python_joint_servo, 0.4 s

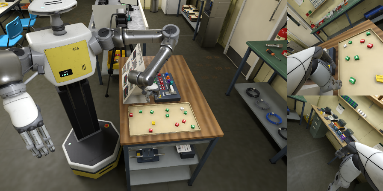R joints 79 66 -37 102 -107 98 -133, 606 -223 423, 0 0 -100, 100 0 0, 104, tips 9 -10 133, 25 112 135, 7 113 135, -11 113 131. L joints 74 75 -88 127 -114 104 -27, 426 363 114, 0 1 -100, -10 -99 -1, 25, tips 14 -22 134, 16 -78 135, 7 -47 80, -11 -44 71. Torso joints 788. Base. Camera 1033 -152 899, -59 43 -69, 57 82 3
right.servo_j([1.383, 1.148, -0.644, 1.775, -1.865, 1.718, -2.316])
right.gripper.move(0.104)
right.move_thumb(0.009, -0.010, 0.133)
right.move_index(0.025, 0.112, 0.135)
right.move_middle(0.007, 0.113, 0.135)
right.move_ring(-0.011, 0.113, 0.131)
left.servo_j([1.295, 1.315, -1.534, 2.221, -1.990, 1.808, -0.467])
left.gripper.move(0.025)
left.move_thumb(0.014, -0.022, 0.134)
left.move_index(0.016, -0.078, 0.135)
left.move_middle(0.007, -0.047, 0.080)
left.move_ring(-0.011, -0.044, 0.071)
torso.move(0.788)
base.move(0.000, 0.000, 0.000)

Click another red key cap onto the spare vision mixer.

right.servo_j([1.380, 1.149, -0.643, 1.776, -1.865, 1.715, -2.316])
left.servo_j([1.382, 1.058, -1.675, 2.351, -2.102, 1.803, -0.401])
left.gripper.move(0.024)
left.move_thumb(0.013, -0.022, 0.134)
left.move_middle(0.007, -0.048, 0.080)
